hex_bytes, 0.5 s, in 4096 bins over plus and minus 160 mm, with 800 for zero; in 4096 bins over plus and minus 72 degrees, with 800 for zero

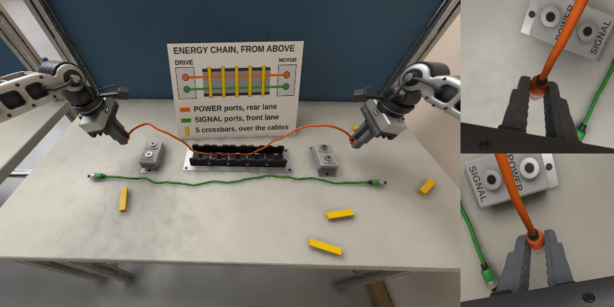R 375 411 393, -16 99 5, 7 -4 100, 16. L -324 411 409, 16 98 10, 10 9 -99, 16. Base. Head 0 50. Camera 493, 0 77 64, 100 0 0

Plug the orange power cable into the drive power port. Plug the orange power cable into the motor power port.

8C97FC7CA7E8982830FFF8C381F7BE83E985777FFF800800800800800
